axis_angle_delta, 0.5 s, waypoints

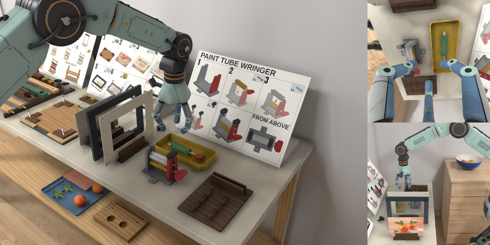R 606 58 149, -1 0 -100, 94 -35 -1, 54, tips 0 -35 147, 30 17 147, -30 17 147. Base. Camera 63 -639 697, 55 66 -52, 77 -64 0

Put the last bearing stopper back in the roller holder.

position: 0.3 0.2 0.1; rotation: 0.02 -0.03 -1.00 1.3; gripper: 5.4; thumb: 0.0 0.0 0.0; index: 0.0 0.0 0.0; middle: 0.0 0.0 0.0
base: 0.1 0.0 0.0
